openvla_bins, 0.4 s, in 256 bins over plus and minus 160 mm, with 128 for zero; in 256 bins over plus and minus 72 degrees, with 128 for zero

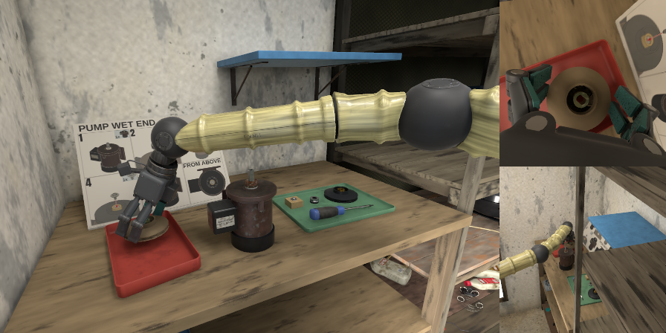R -259 134 641, -42 85 32, 13 -30 95, 103. Camera 365, -3 -95 -30

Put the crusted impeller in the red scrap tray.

128 149 135 128 127 128 255
